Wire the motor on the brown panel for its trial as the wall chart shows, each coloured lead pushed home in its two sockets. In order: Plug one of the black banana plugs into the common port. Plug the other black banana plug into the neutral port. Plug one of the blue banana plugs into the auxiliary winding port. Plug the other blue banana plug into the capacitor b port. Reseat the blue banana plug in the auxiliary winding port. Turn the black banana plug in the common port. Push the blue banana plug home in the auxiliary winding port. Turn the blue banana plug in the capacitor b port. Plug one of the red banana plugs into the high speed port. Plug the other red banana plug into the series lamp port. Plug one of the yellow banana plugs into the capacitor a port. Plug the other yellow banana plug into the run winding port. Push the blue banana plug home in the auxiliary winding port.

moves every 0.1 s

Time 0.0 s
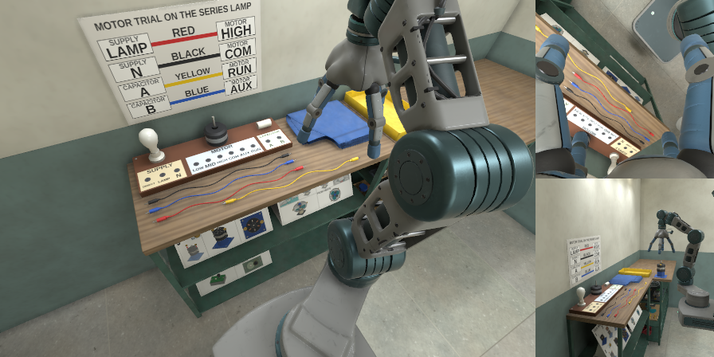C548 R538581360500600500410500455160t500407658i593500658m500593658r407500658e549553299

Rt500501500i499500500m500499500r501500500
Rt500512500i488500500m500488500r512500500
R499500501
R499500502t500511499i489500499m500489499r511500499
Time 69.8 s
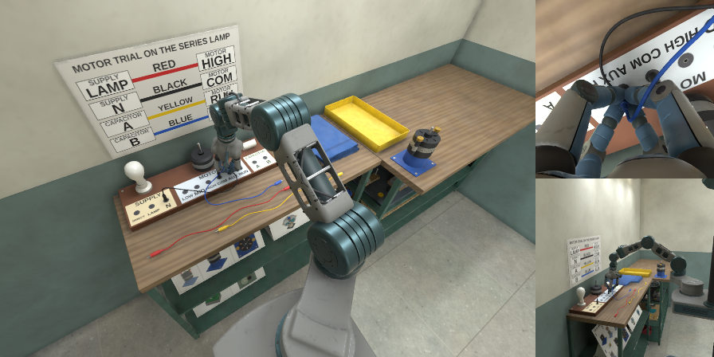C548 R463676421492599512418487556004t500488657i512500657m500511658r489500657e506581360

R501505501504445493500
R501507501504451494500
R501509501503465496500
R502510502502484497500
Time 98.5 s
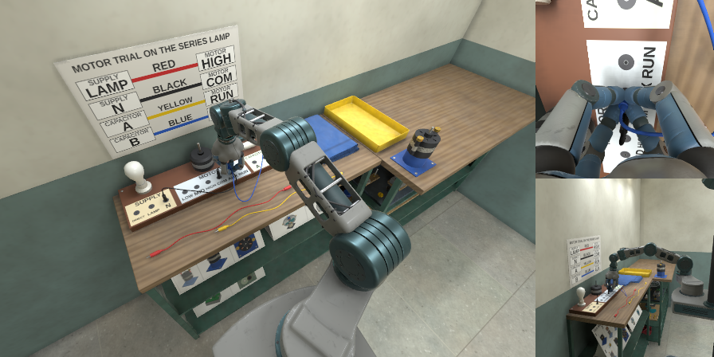C548 R463677421493599512478510403006t500488657i511500657m500513657r486500657e511594358

R500498500m500476485
R500496500
R500494500
R500492500t500517490i476500484m500473483r527500483
Rt500519488i473500481m500471480r530500480
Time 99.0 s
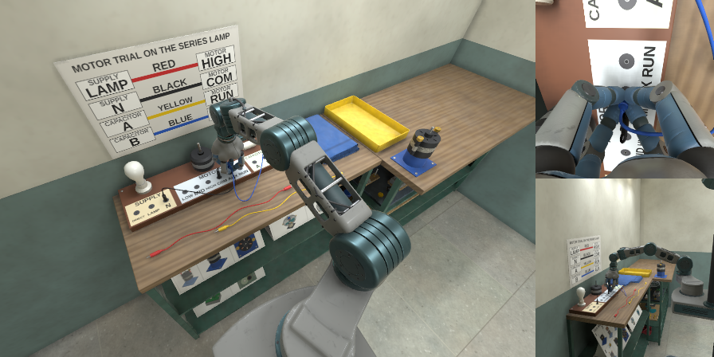C548 R463676421493599512478510403006t500488657i511500657m500513657r486500657e511594358

R500497500t500521487i470500479m500468478r532500478
R500500500
Ri471500479
hold
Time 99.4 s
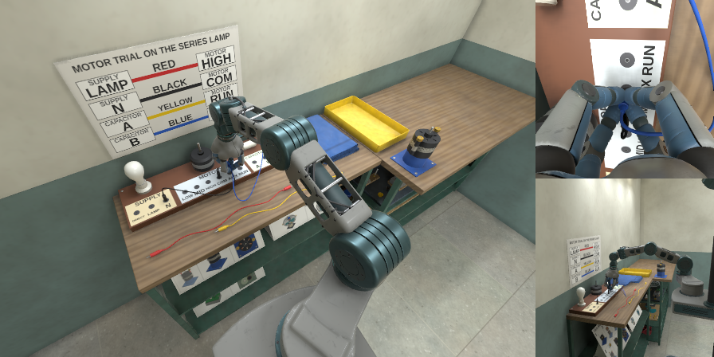C548 R463675421493599512478510403005t500488657i511500657m500513657r486500657e511593358

hold
R500499500
R500498500500501500500
R502499502500504501500
R505500504499507501500
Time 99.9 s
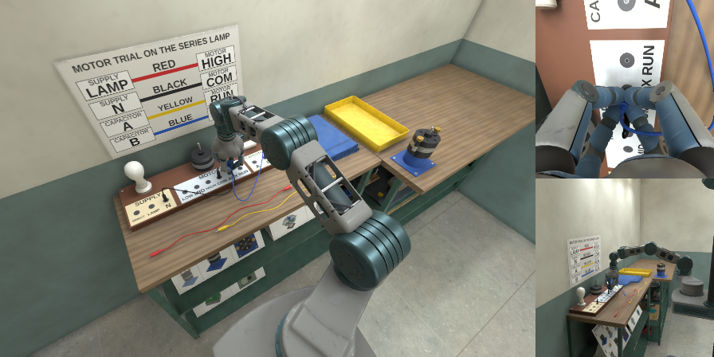C548 R463674421492599512475510404005t500488657i511500657m500513657r486500657e511593358

R508500506499510501500e504504503
R509500506499510501500e506503501
R510500501499510501500e507501499
R511499497499509501500
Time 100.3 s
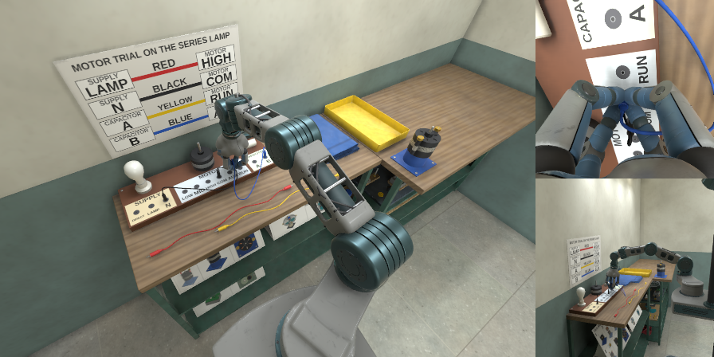C548 R467674422493599511461508408005t500488657i511500657m500513657r486500657e513594358

R510499493500508501500
R508500490500507501500
R500499492
R492499496
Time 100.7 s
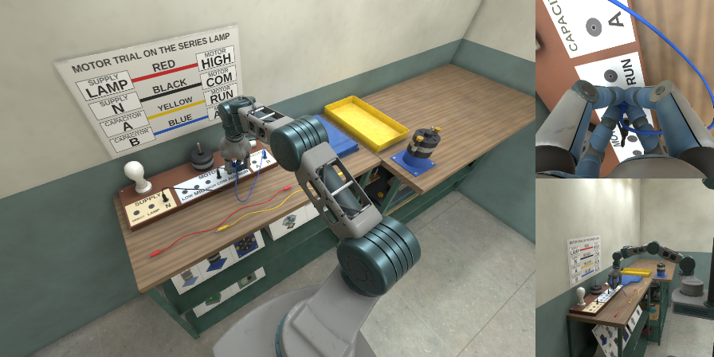C548 R469674420492599512454507412005t500488657i511500657m500513657r486500657e516592356

R487500500
R487500502
R489499502
R492500502
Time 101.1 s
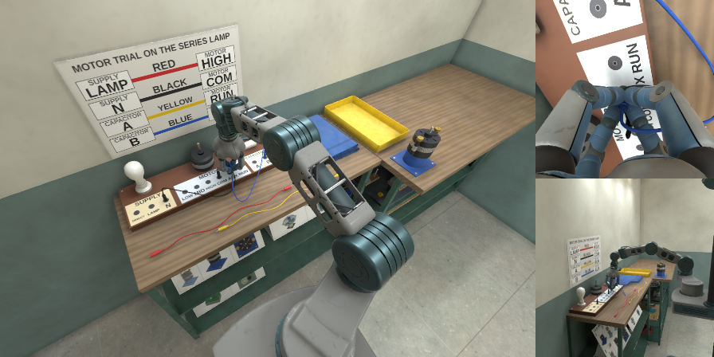C548 R464674420493599512454507412005t500488657i511500657m500513657r486500657e512593357

R495500502
hold
R500500500
hold
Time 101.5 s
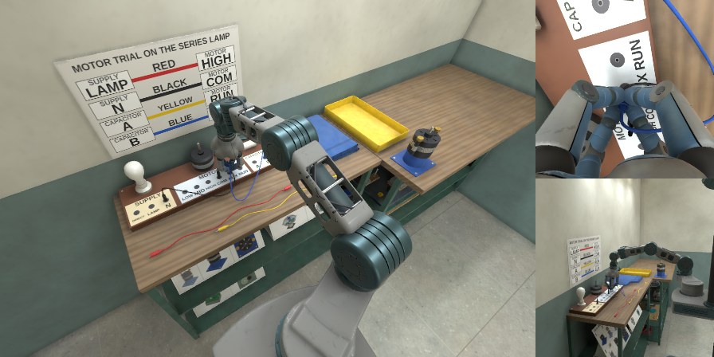C548 R463674420492599512454507412005t500488657i511500657m500513657r486500657e511593357

hold
hold
R500497500
R500493500
R501491501
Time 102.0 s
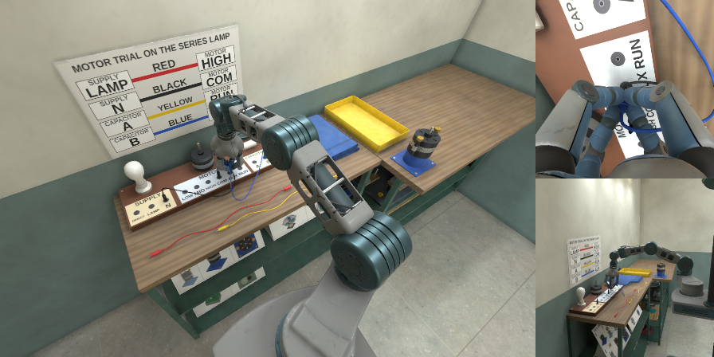C548 R463672420492599512454507412005t500488657i511500657m500513657r486500657e512592357

R502492503
R503496505
R504500506
R504504505
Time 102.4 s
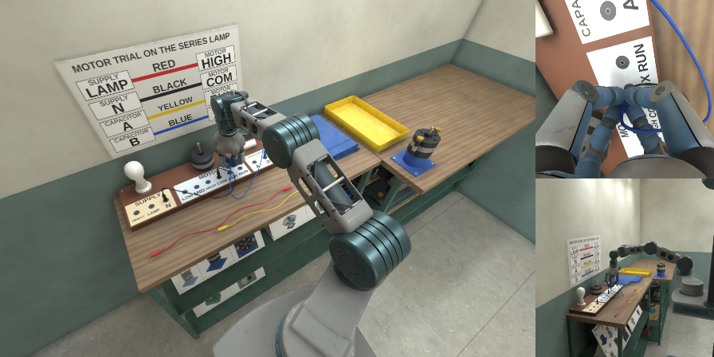C548 R465671422493599512454507412005t500488657i511500657m500513657r486500657e512592358

R503507504
R501508502
R500506499
R498503496
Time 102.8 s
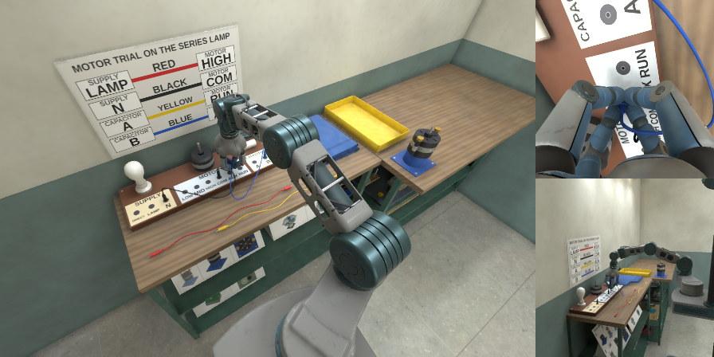C548 R465674423493599512454507412005t500488657i511500657m500513657r486500657e512593359

R496501494
R495501494
R496500495
hold
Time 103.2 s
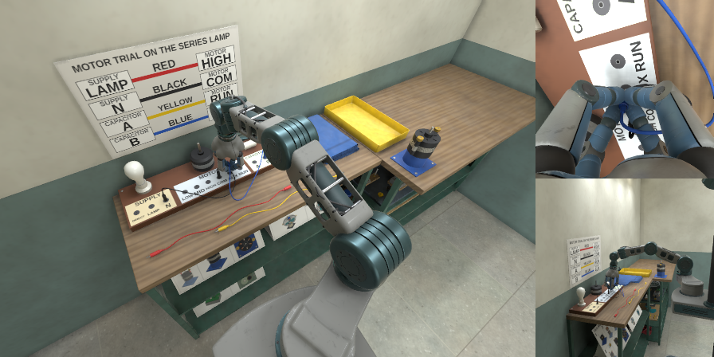C548 R463674420492599512454507411005t500488657i511500657m500513657r486500657e511593358

R499500499
hold
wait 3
R499501500
R499503501
